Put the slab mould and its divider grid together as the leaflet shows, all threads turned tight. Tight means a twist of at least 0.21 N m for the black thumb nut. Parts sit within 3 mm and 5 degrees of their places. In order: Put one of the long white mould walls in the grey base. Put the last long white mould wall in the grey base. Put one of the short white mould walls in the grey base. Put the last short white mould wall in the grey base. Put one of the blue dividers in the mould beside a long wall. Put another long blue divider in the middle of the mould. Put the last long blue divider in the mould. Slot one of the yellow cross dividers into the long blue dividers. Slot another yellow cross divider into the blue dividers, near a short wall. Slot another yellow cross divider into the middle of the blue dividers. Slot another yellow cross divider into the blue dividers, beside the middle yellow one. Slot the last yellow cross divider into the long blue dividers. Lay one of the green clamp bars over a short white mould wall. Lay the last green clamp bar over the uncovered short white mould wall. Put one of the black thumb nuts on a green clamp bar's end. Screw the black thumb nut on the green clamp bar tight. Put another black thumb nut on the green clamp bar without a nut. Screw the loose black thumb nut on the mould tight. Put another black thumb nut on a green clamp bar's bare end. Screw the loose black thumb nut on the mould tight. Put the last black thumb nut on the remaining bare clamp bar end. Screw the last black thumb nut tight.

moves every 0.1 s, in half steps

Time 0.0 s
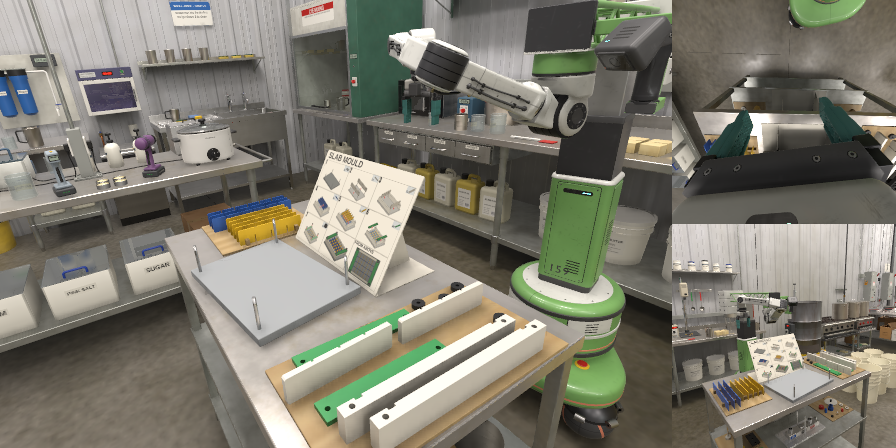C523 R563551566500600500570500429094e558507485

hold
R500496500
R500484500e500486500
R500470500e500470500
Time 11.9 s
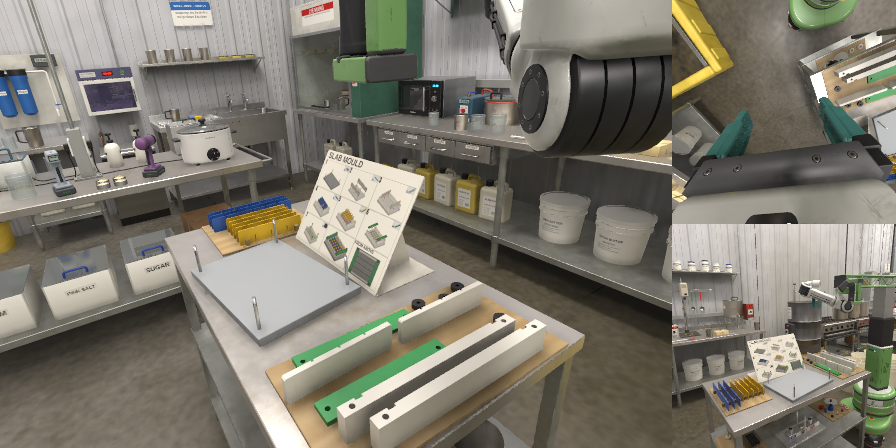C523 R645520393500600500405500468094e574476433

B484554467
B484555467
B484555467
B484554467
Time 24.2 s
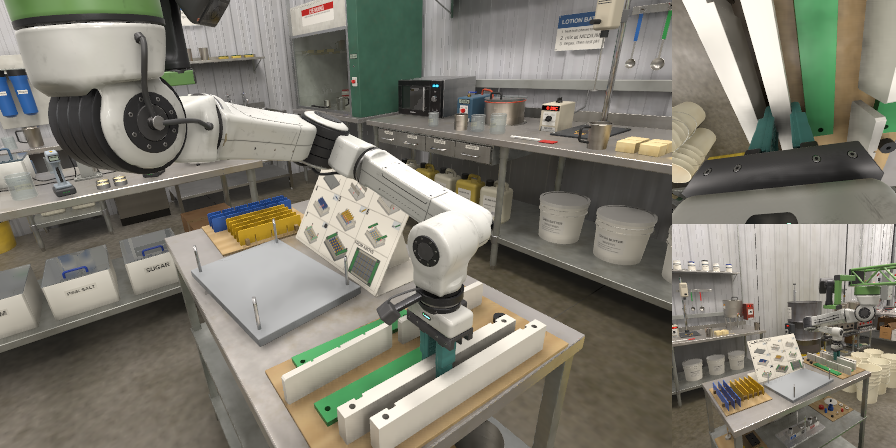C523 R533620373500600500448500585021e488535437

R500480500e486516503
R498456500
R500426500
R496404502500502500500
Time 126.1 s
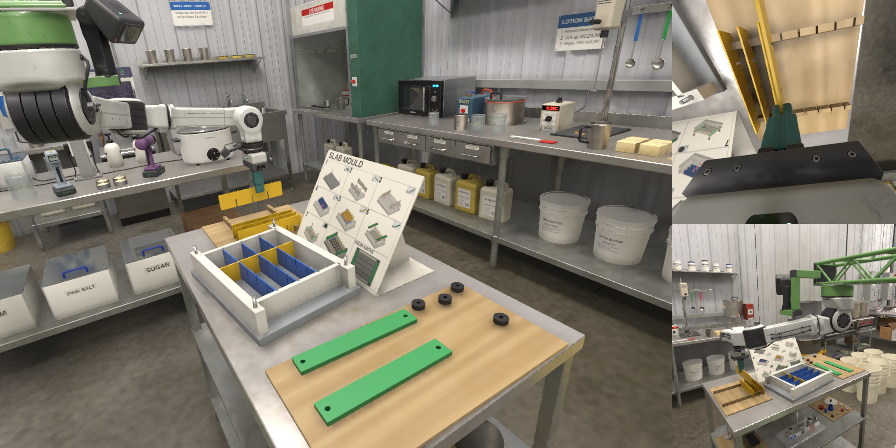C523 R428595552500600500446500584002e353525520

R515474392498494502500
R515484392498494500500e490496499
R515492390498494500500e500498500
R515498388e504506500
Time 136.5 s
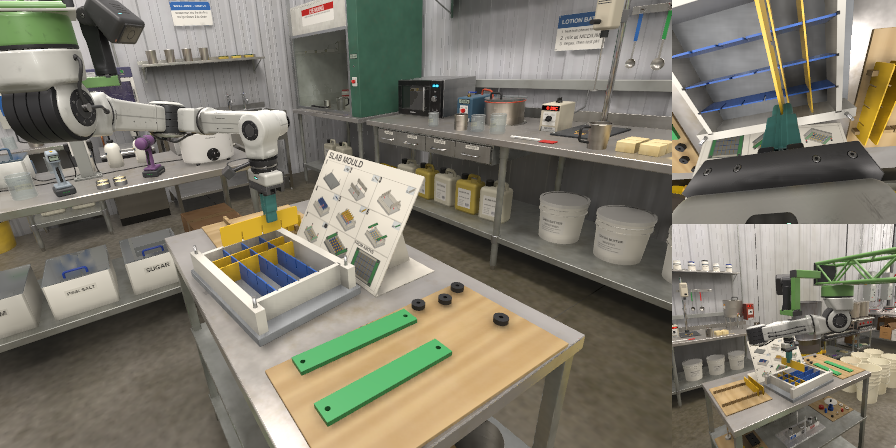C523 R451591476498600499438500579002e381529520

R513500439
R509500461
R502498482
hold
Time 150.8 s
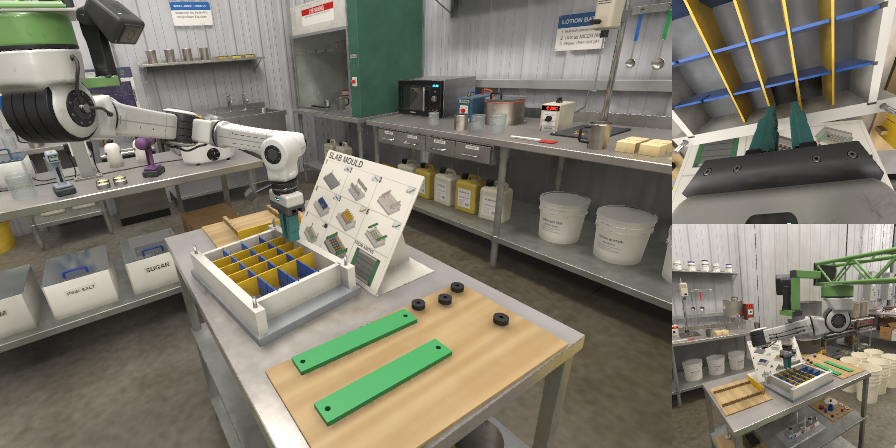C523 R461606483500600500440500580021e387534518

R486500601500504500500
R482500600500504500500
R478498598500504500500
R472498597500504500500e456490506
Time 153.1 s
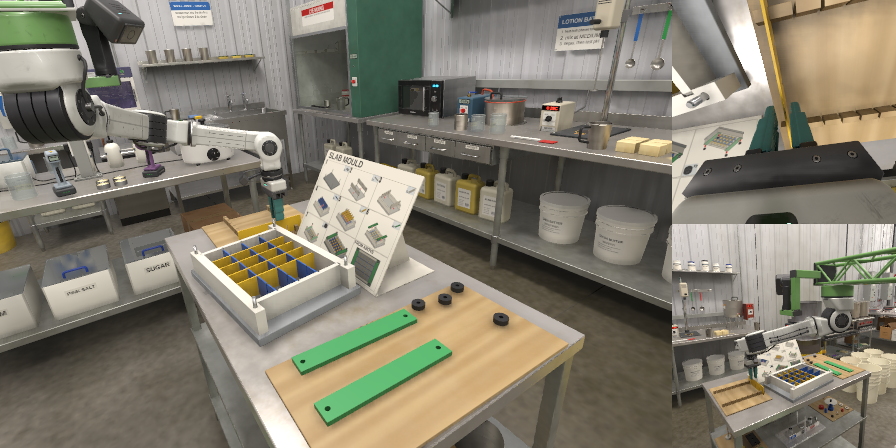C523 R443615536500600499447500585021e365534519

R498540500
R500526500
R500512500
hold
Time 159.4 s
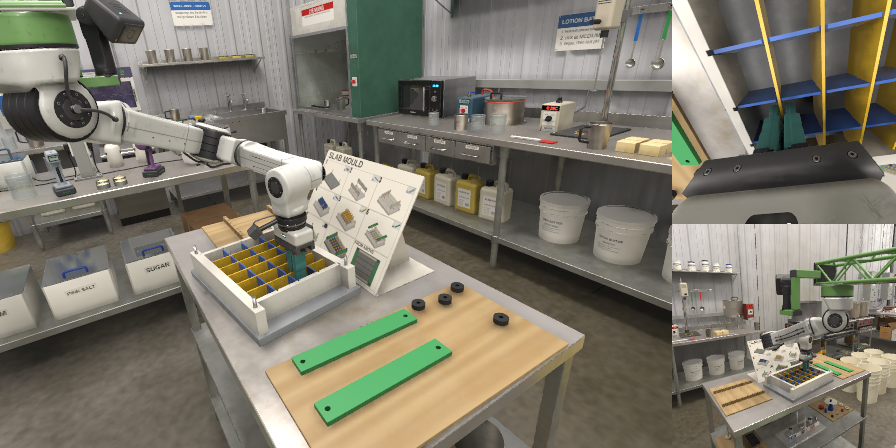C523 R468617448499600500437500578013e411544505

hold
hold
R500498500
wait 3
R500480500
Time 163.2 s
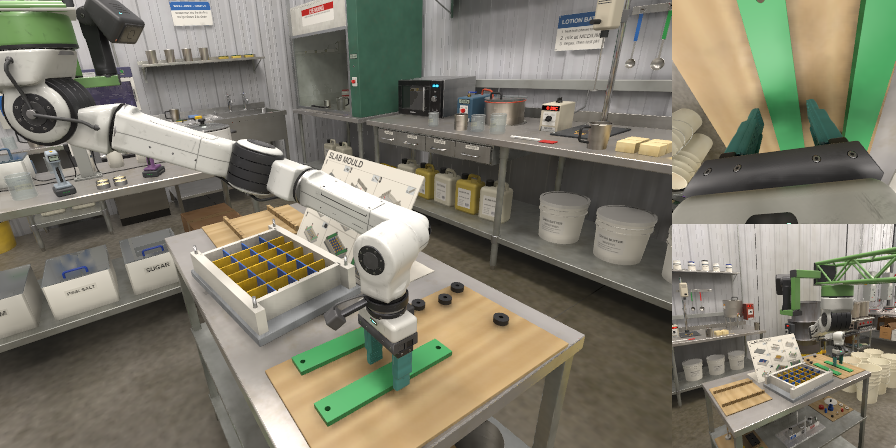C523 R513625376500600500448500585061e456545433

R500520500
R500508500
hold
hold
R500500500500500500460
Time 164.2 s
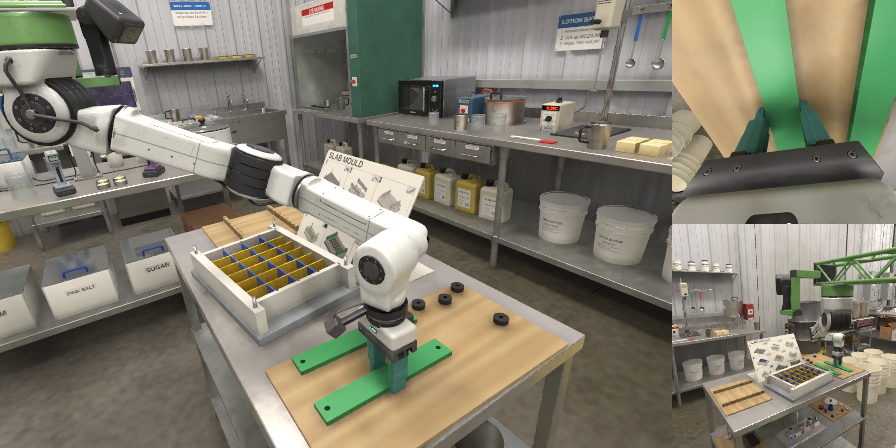C523 R513628376500600500448500585044e456546432

R500498500500500500490
R500498500500500500490
R500498500500500500490
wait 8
R500480500
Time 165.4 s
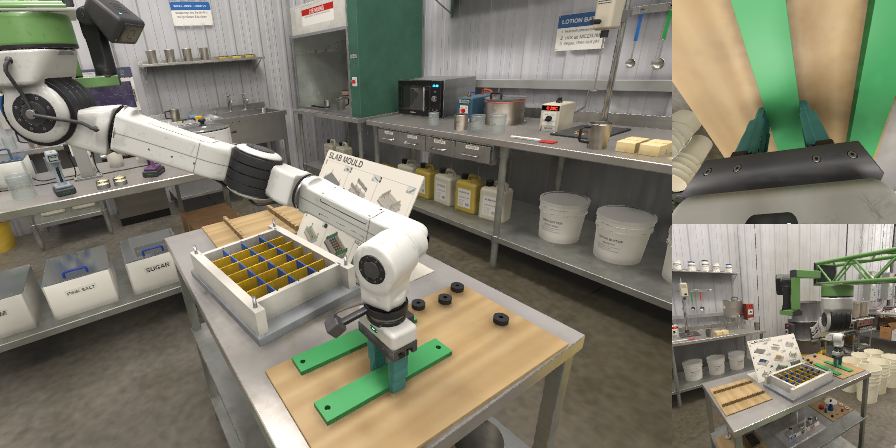C523 R513627376500600500448500585043e456546432

R498458500
R491436511e509470539
R482424526498498502500e507466560
R470424545498496502500e501470580
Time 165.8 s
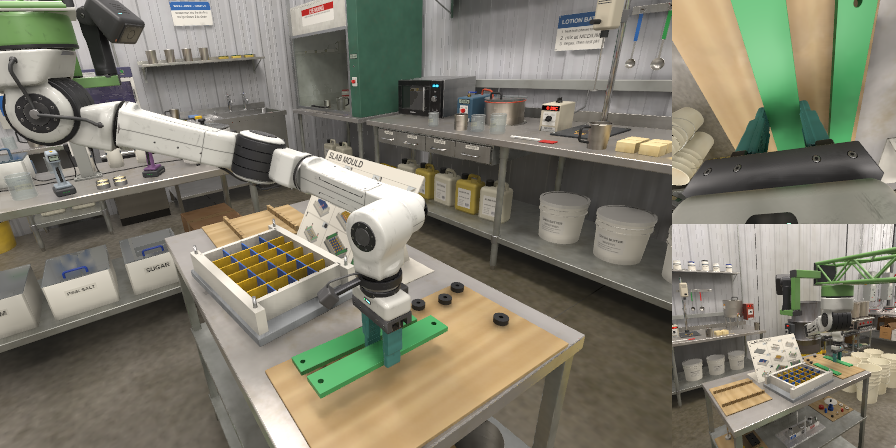C523 R510614380500600499447500585043e457541440

R457432558500496502500e490478593
R448446571500494502500e482484598
R444456577500494502500e474488596
R442464579500494502500e466494595
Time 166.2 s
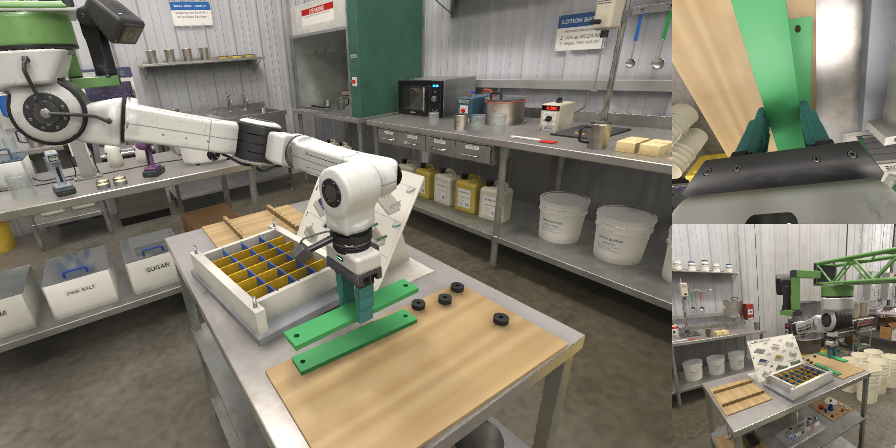C523 R499603394500600499444501583043e453537460

R441472581500494502500e459498592
R441480583498494504500e453498590
R441484583498494504500e449498587
R439490583500494502500e443502583
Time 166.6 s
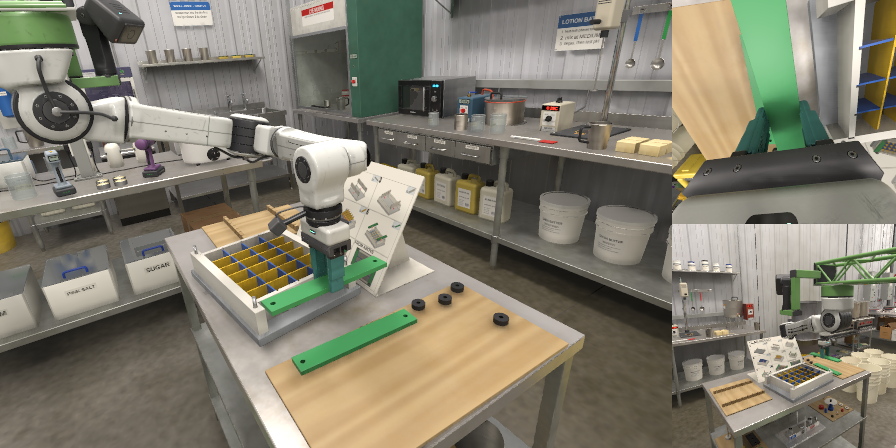C523 R487599412499600498440501580043e444537479

R439494581500494502500e436504580
R442498577500494502500e436504572
R449500568500496502500e441502559
R464500549500498502500e455502542
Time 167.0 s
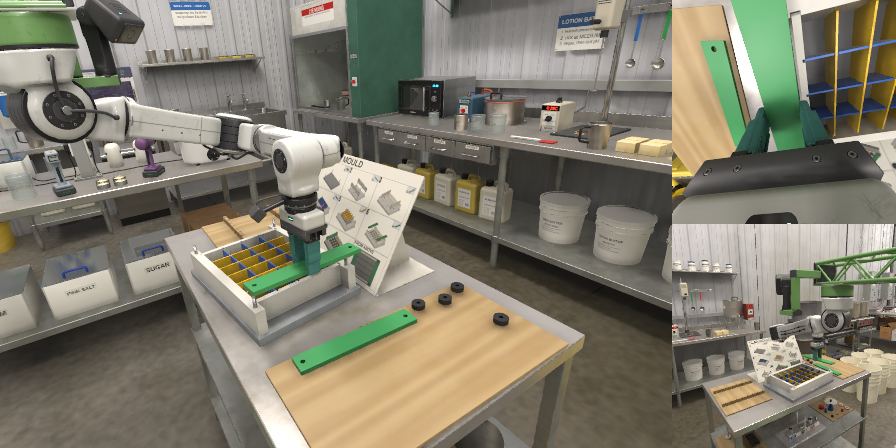C523 R476598427498600498438500578043e430537494

R476498530500498502500e472498526
R489500513
R496498504
hold
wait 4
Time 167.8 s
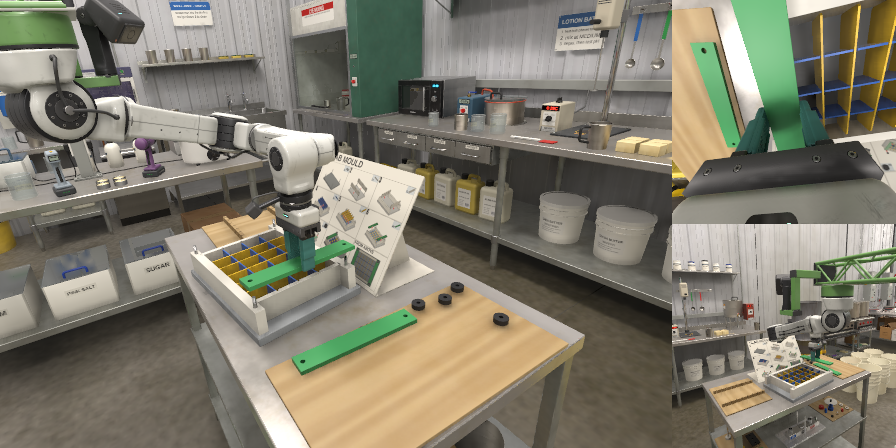C523 R474598430498600498437500578043e427537498

R500516500502500498500
R502530500504500496500
R502530500
R500522500
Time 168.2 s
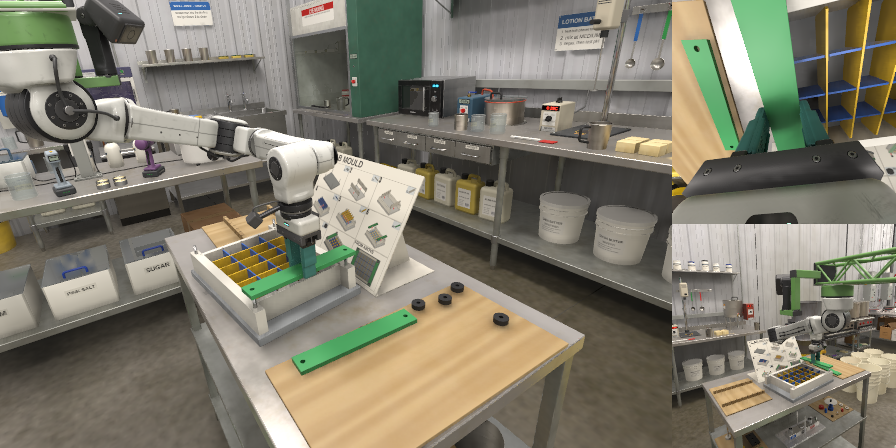C523 R474603430499600500437500578043e427540497

R500518500500500498500
R500516500
R500516500
R500516500
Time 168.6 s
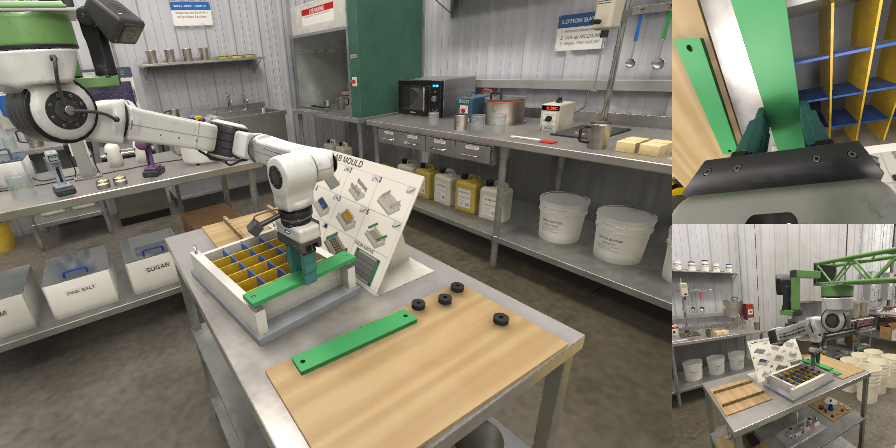C523 R474606430500600500437500578043e426542497

R500516500
R498514500
R498510500
hold
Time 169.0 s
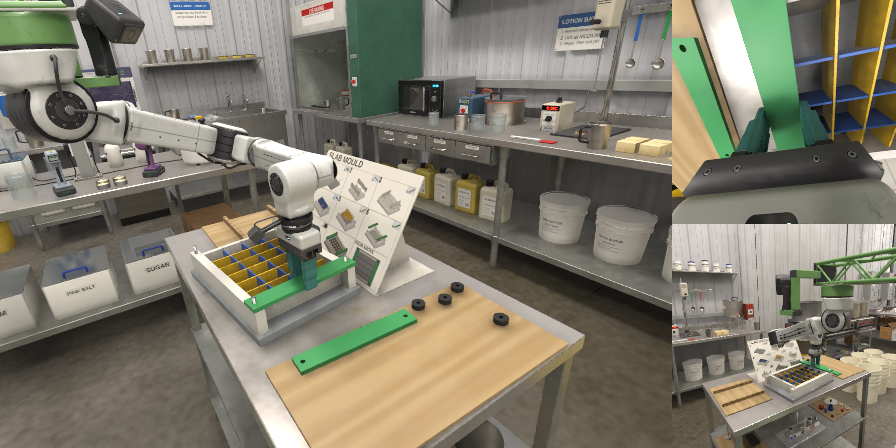C523 R474610430500600500437500578043e425544496

hold
R500500500500500500515
hold
hold
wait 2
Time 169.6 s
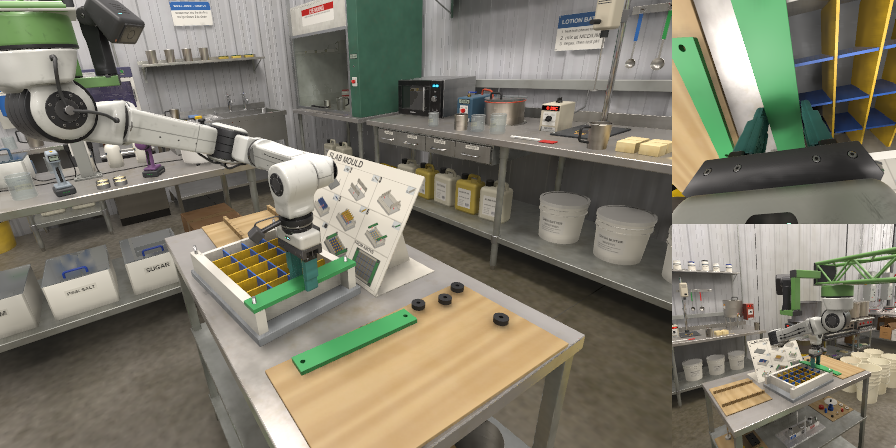C523 R474610430500600500437500578047e425544496

hold
hold
hold
R502480496500500500504
R509464489500502500500e518476497
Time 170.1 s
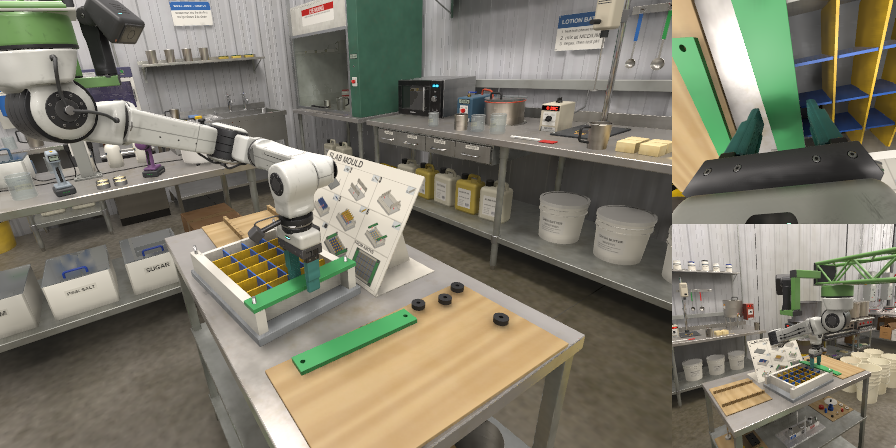C523 R474609430500600500437500578062e426543496

R530462469500506500500e540474477
R552472448500508500500e558480453
R566488430500510500500e569490432
R572504426500512500500e566500422
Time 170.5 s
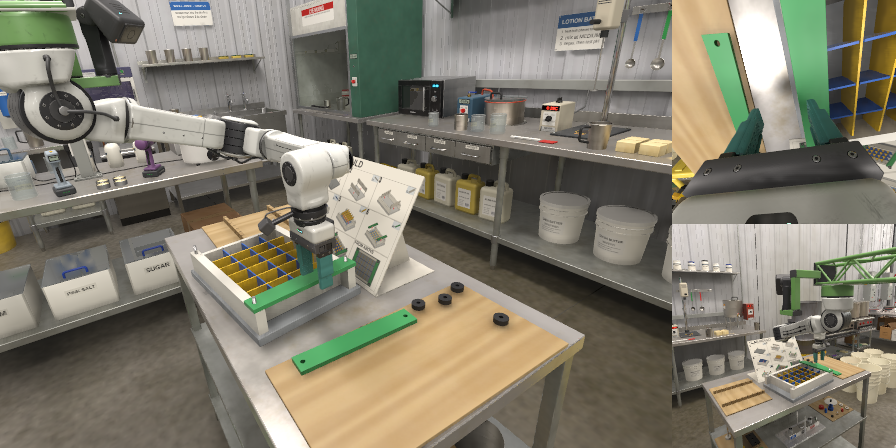C523 R484603420500600500441500581062e437539487

R570522428500512500500e559506417
R566536430500512500500e551510415
R555550441500510498500e538516425
R544558454500508498500
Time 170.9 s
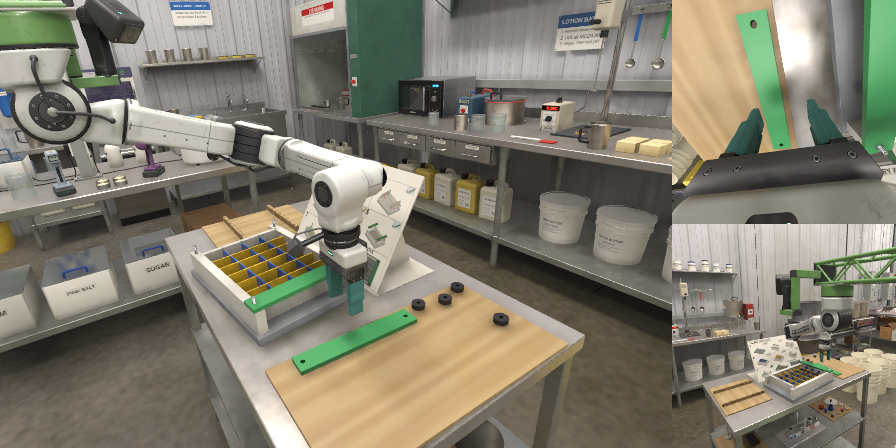C523 R497610405499600500448500586062e448541470

R526550476
R511536489
R504520498
hold
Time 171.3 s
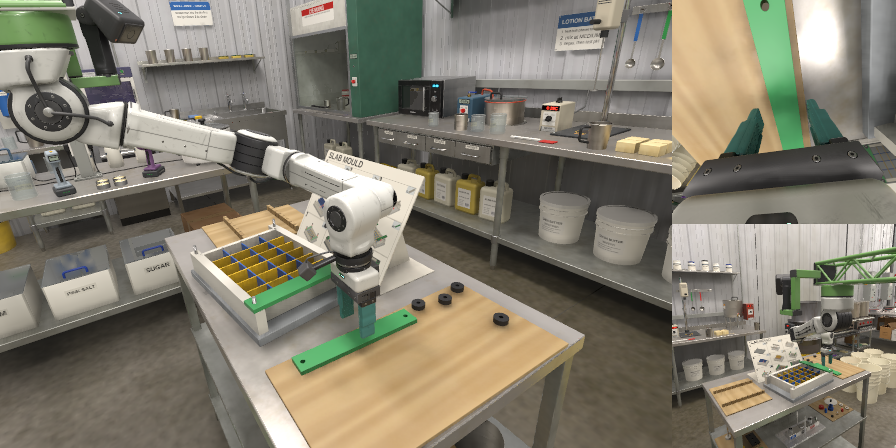C523 R501618402500600500450500586062e449544464

R500500502500502500500
hold
hold
R498500500
hold
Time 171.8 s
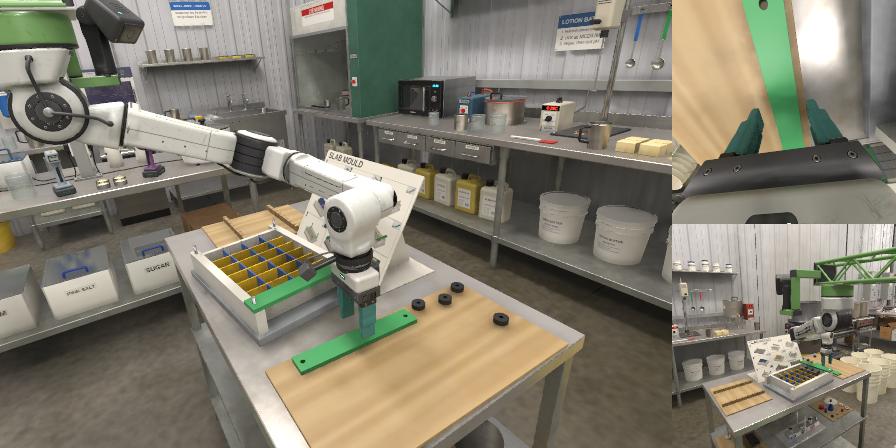C523 R501618402500600500451500587062e449545464

hold
hold
R500510500
R500522500
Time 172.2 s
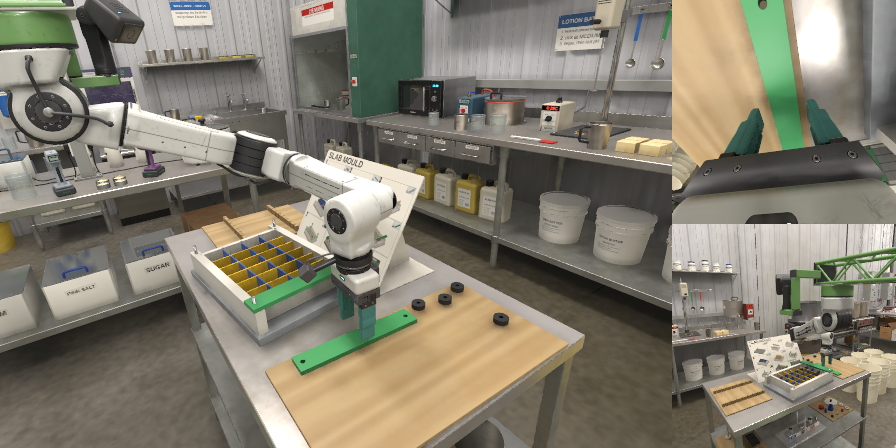C523 R501620402500600500451500587062e449545464

R498534500
R498538498
R498530498
R498520500
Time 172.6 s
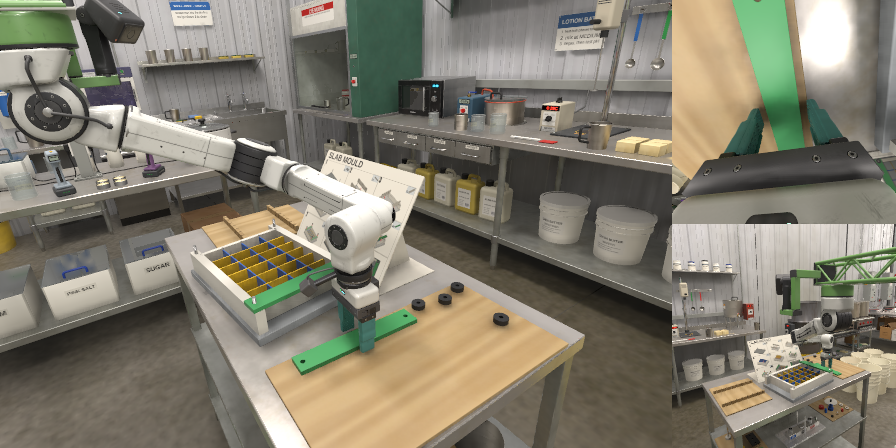C523 R501627402499600500451500587062e448549462

R500508500
hold
hold
R500500500500498500460
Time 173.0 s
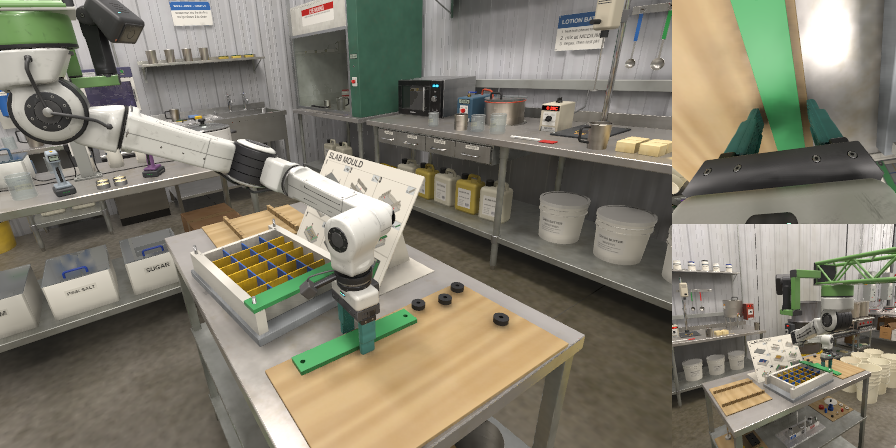C523 R501627402500600500450500587062e448549462

R500500500500498500460
R500500500500500500460
R500498500500500500460
R500498500500500500460e504492502
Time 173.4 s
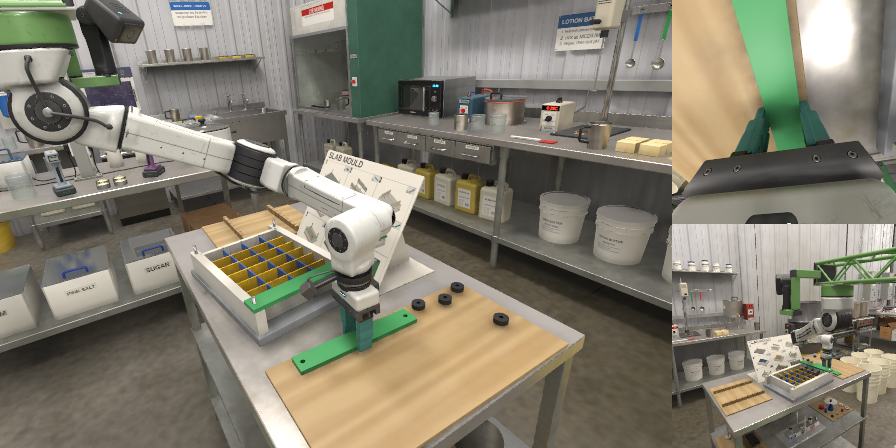C523 R501627402499600500450500587043e448550462

R500498500500500500490
R500498500500500500490
R498500500500500500490
hold
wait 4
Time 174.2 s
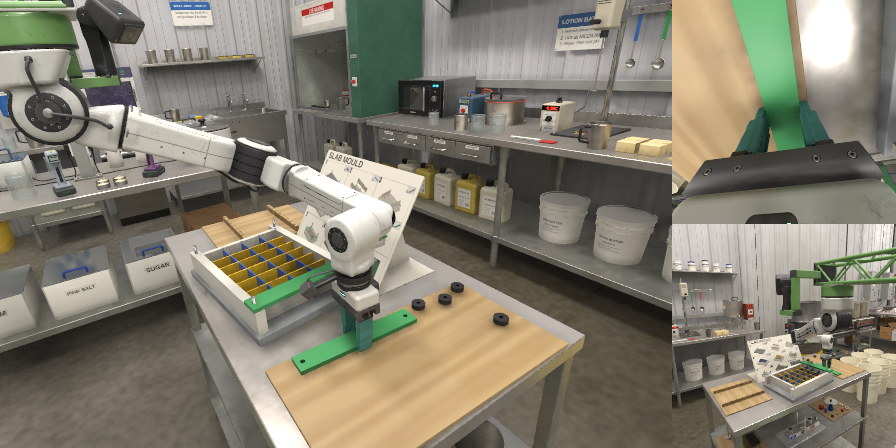C523 R501627402500600500450500587043e448549462

R500478500
R498454502
R491430517
R483416534
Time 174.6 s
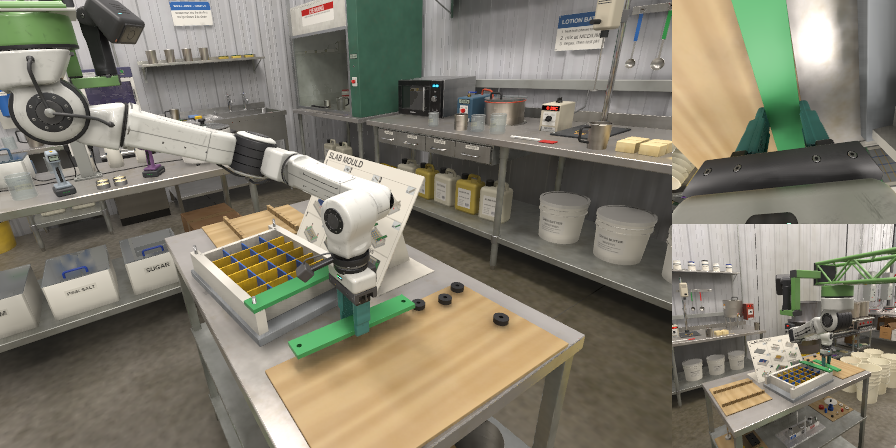C523 R500617404500600500450500587043e448545466

R469418557500498500500e480460570
R458432572500496502500e465464583
R447448583500496502500e451476586
R441458585500496502500e441486585
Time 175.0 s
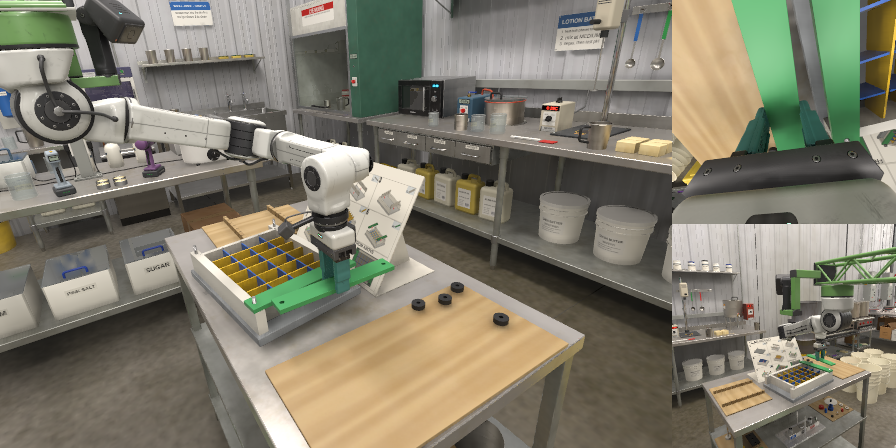C523 R492605417500600500448500586043e441539482

R437468588500496502500e435484584
R433476588500496502500e426488580
R429482586498496502500e420490575
R427488584498496502500
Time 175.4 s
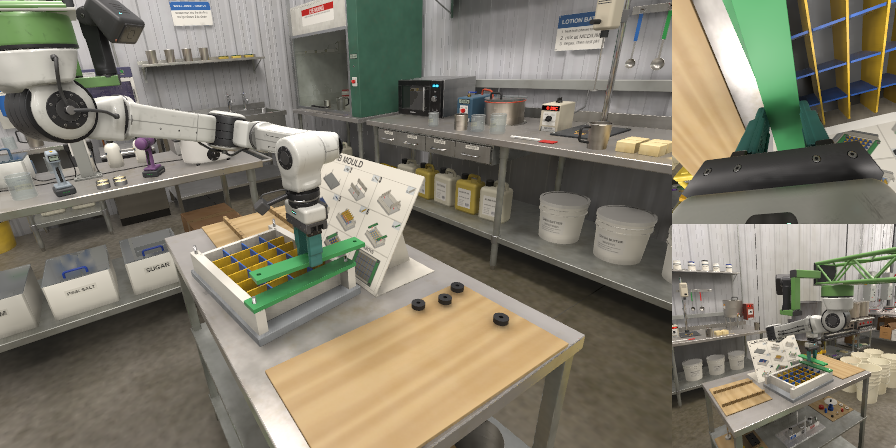C523 R476599438499600499446500584043e425536499

R425494583500496502500
R422496581500496502500
R422498581500494502500e398490553
R422500581e394486547
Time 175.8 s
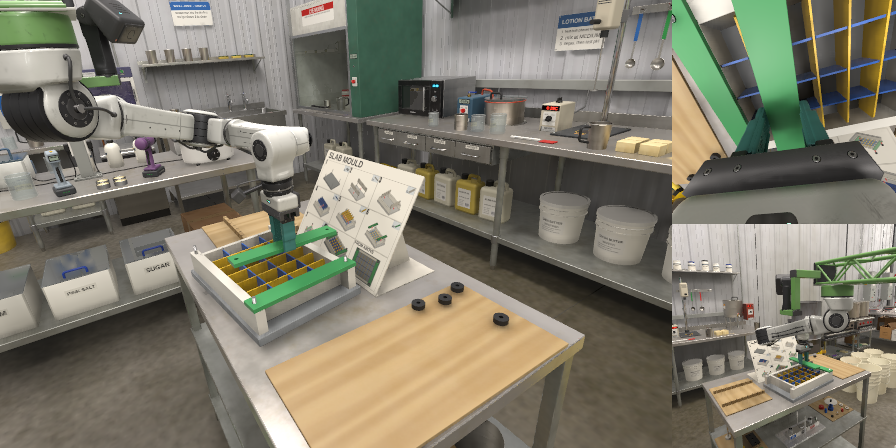C523 R460598455499600499443500582043e404535512

R420500579500496502500e389484541
R420500577500496502500
R420498579500496502500
R422498579500496502500
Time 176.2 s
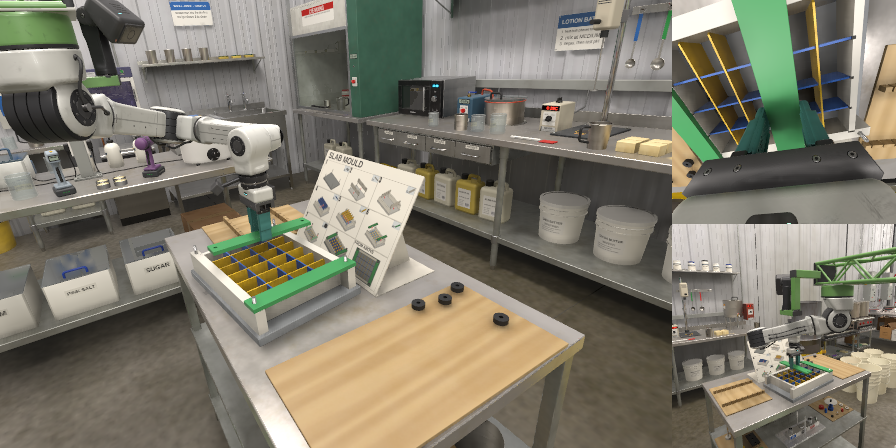C523 R443598472498600499440500580043e379533519

R422498579500496500500e380478508
R422500579500496500500e382476500
R428498576500496502500e389476495
R436500570498496502500e407482488
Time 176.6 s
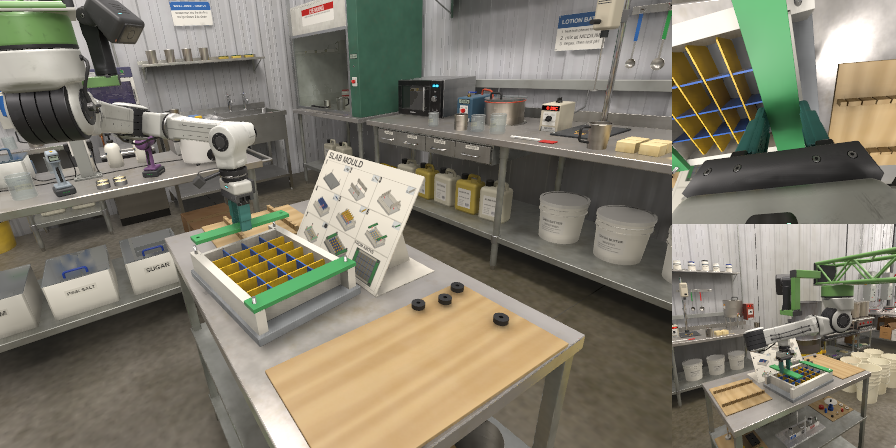C523 R427598488498600499438500579043e354528519

R452500552e433486488
R471498533500498500500e459490491
R487498515
hold
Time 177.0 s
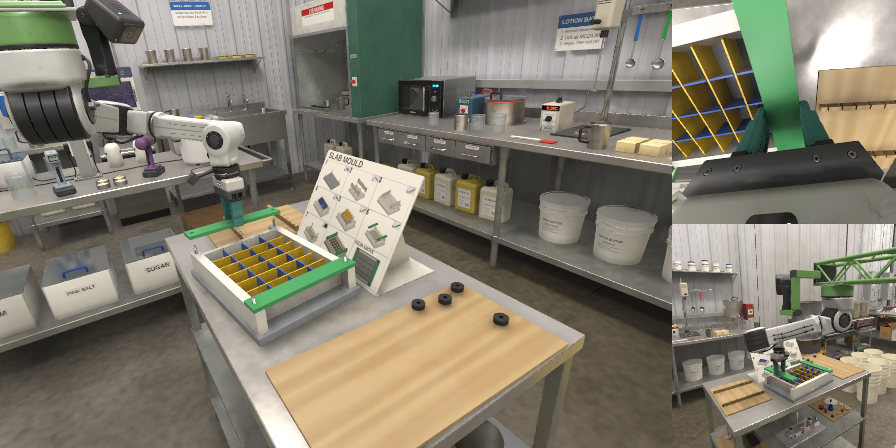C523 R421598494498600498437500578043e344526517

hold
hold
R500498500
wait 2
R500514498502498498500
R500528498504498496500
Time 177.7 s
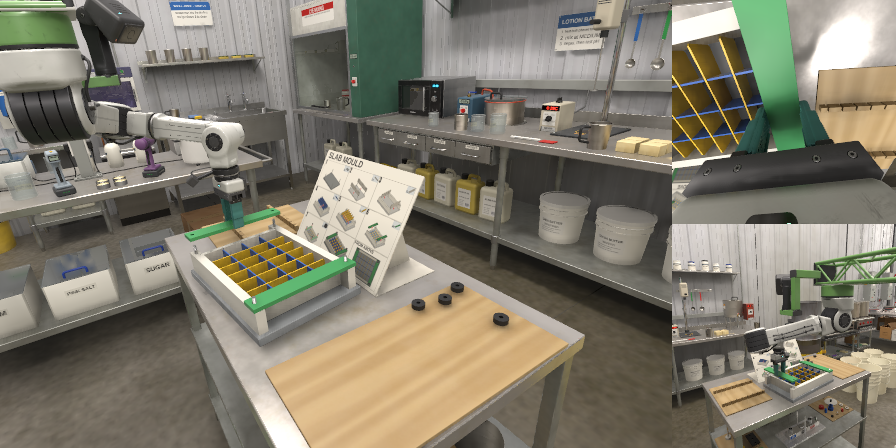C523 R421600494499600499437500577043e344527517

R500530498
R500522498
R500518500
R500516500
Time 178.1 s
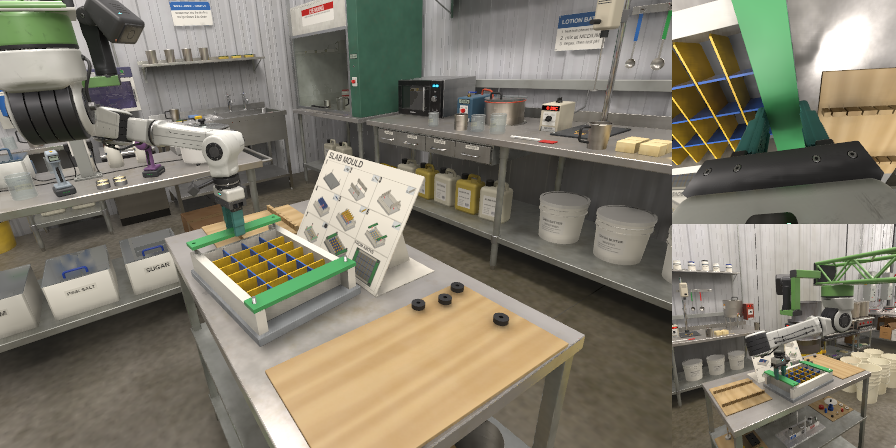C523 R421605494500600500437500577043e343530516

R500516500
R500516500
R500516500
R500514498
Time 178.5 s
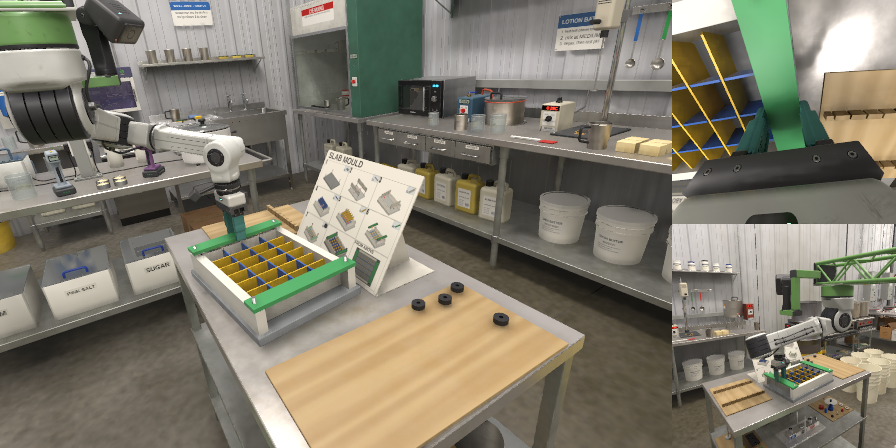C523 R421609494500600500437500577043e344533516

R500510498
hold
hold
R500500500500500500515
hold
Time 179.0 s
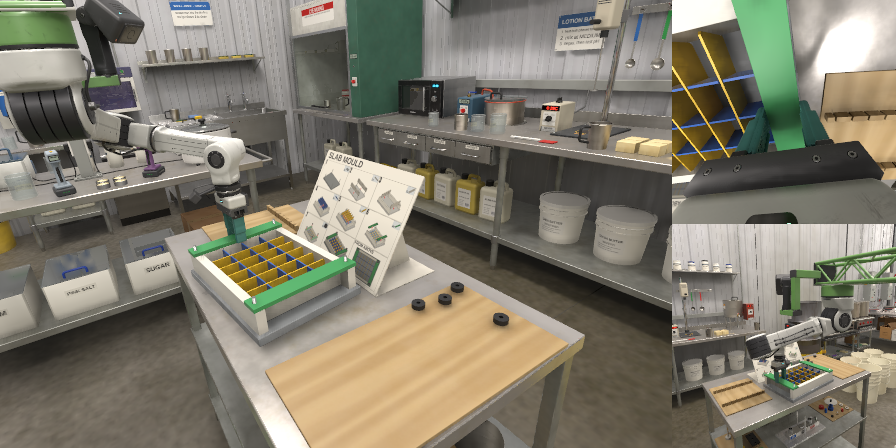C523 R421610494500600500437500577043e344533516

hold
hold
hold
hold
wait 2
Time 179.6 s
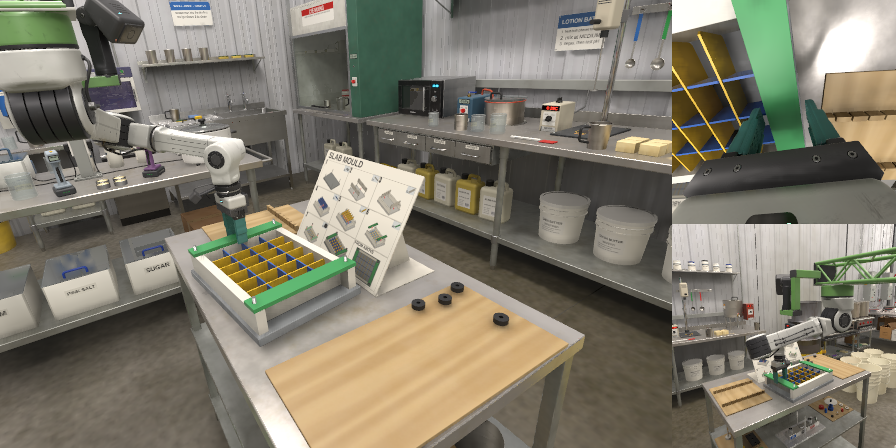C523 R421610494500600500437500577058e344533516

R504480498500500500490
R511462491e513478509
R536462471502502498500e541486515
R562472451504504496500e574498518
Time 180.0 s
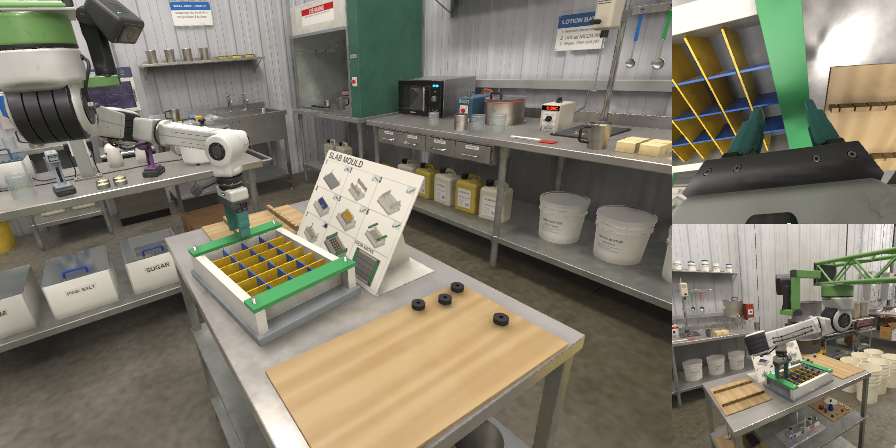C523 R425604491500600500437500578057e348531517

R579486435503504494500e599512514
R585494433503504494500
R585498433503504494500
R587498433505504494500
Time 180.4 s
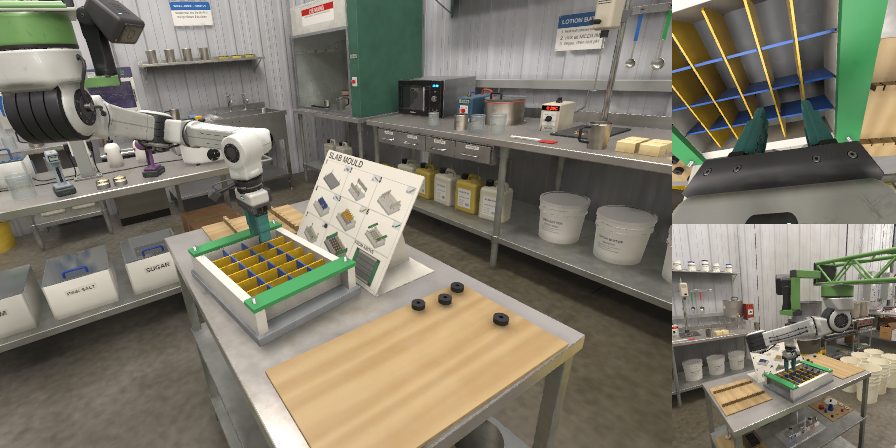C523 R444602476505600504440500580048e370534519

R587500433505504494500
R587500433505504494500e615512478
R587500435503504494500e612506473
R589498436503504494500e607506465
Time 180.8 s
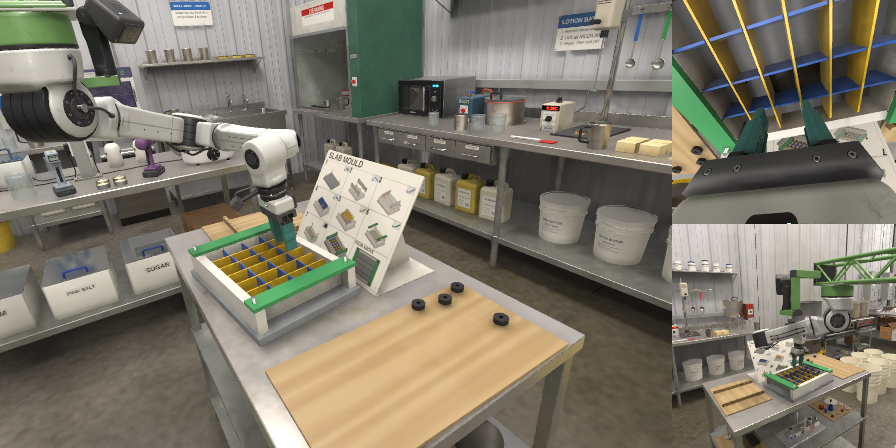C523 R463603462509599507442500581048e394537515

R589500438503504494500e603506459
R591498440503506494500e599504454
R594500442503506494500e592502450
R594498444503504492500e586498447
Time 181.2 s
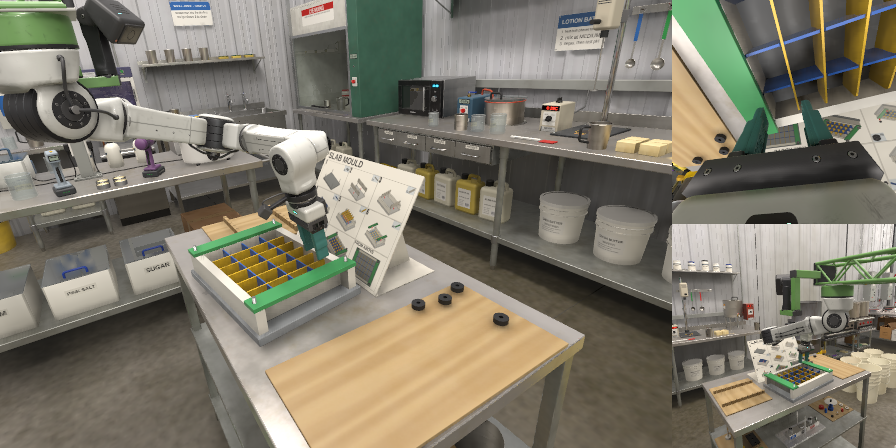C523 R483602449513599509445500583048e416538505

R596498448503504492500e582496443
R598498452505504492500e577494439
R600498454505504492500e573494436
R601498458503504494500e569494432
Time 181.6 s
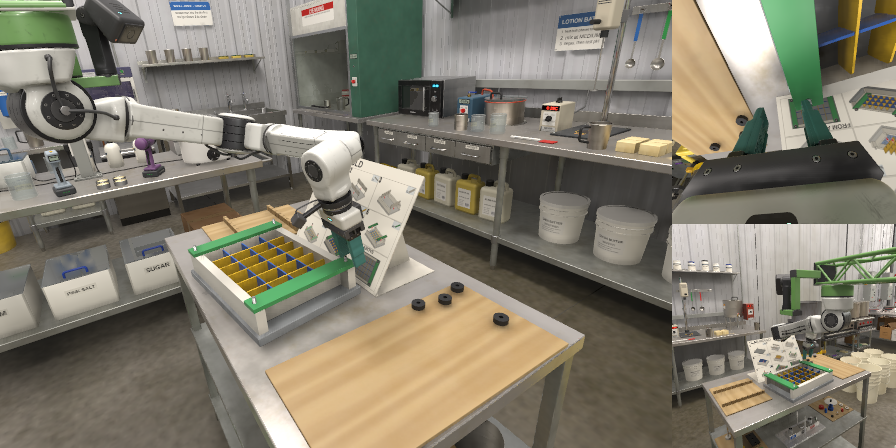C523 R504602439518598512447499585048e433537492

R603498463503504494500e564490430
R606500467503504492500e558488429
R606502473503506492500e556486425
R606506477503506492500
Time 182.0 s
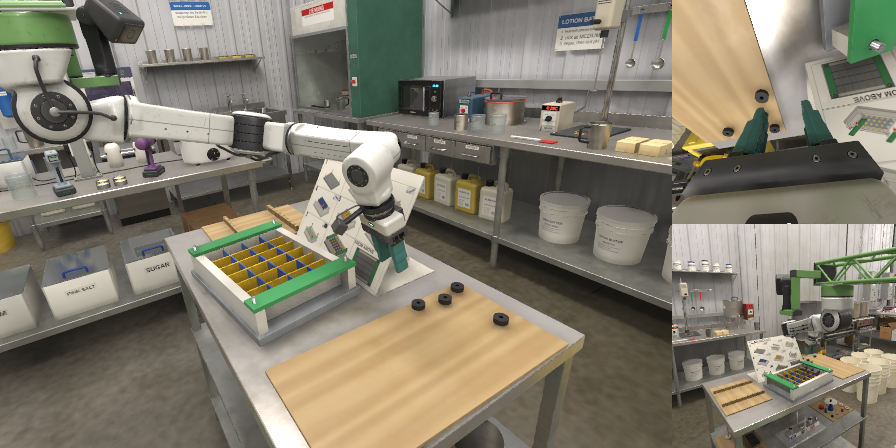C523 R523603433522597513449500586048e446535476

R607514483503504492500
R603526487503504492500
R592540494503504492500
R574546498
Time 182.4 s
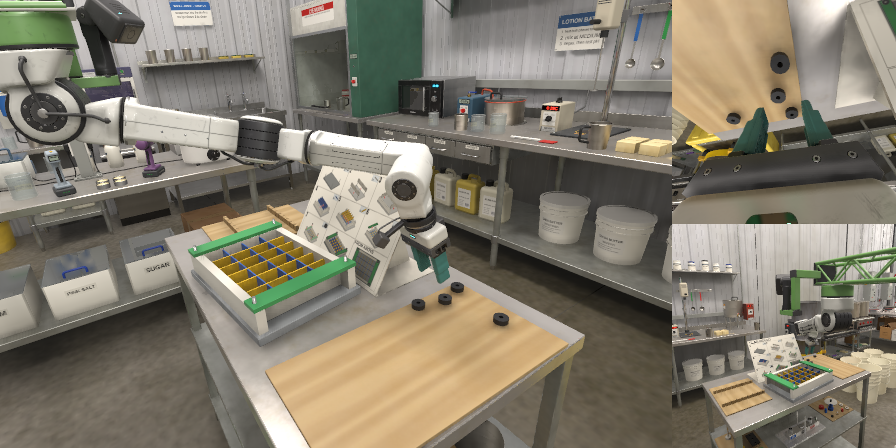C523 R546610429527595515452500588048e456535455

R546544500502502496500
R522536502
R508520505502500496500
hold
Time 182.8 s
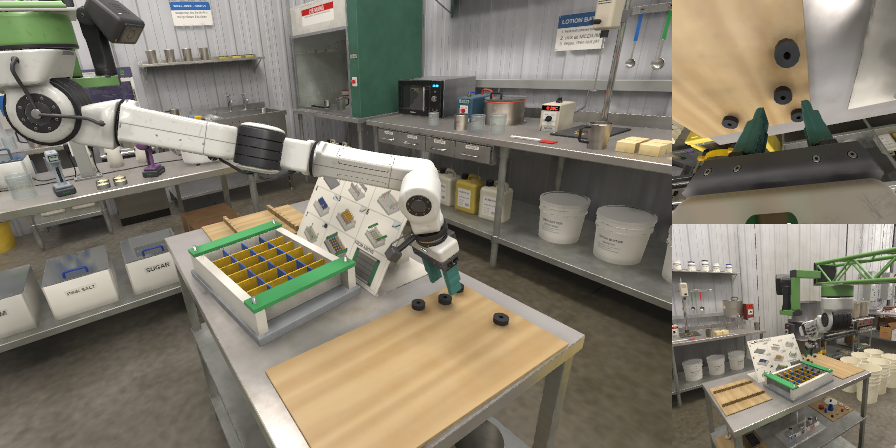C523 R551616429528595515452500588048e458537443

hold
hold
hold
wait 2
R500512500500502500500
